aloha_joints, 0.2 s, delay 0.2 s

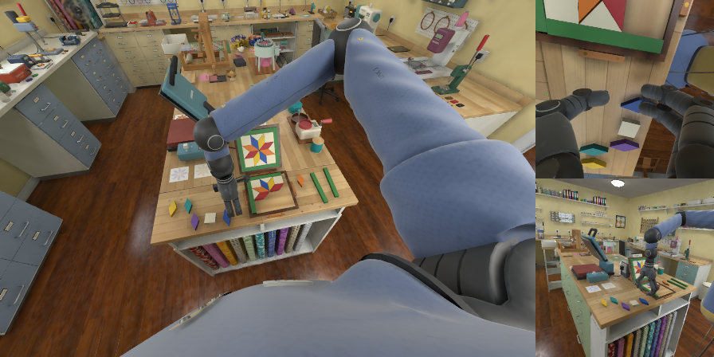R joints 95 15 -111 123 -71 -6 11, 524 43 46, 0 0 -100, -100 -9 0, 45, tips 0 -34 158, 15 33 160, -15 33 160. Torso joints 765. Base. Head -12 52. Camera 131 -19 712, 59 -13 -80, -22 -98 0
[1.665, 0.257, -1.933, 2.151, -1.239, -0.105, 0.199, 0.29, 0.000, -0.034, 0.158, 0.015, 0.033, 0.160, -0.015, 0.033, 0.160, 0.765, 0.000, 0.000, 0.000, -0.217, 0.916]

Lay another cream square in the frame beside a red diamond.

[1.680, 0.073, -1.936, 2.075, -1.201, -0.073, 0.517, 0.30, 0.000, -0.034, 0.158, 0.015, 0.033, 0.160, -0.015, 0.033, 0.160, 0.764, 0.000, 0.000, 0.000, -0.217, 0.916]
